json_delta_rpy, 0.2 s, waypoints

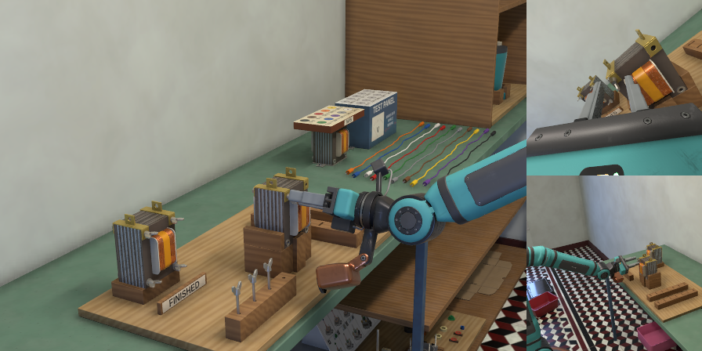R 717 182 182, 99 16 0, 14 -86 -48, 34. Base. Camera -61 1214 653, 61 -73 -31, -77 -64 -3

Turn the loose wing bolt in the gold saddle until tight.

{"arm": {"position": {"x": 0.0, "y": 0.5, "z": 0.0}, "rotation": {"roll": 0.6, "pitch": 0.0, "yaw": -0.1}, "grip": 0.27}, "base": {"forward": 0.0, "left": -0.1, "turn_left": 0.0}}
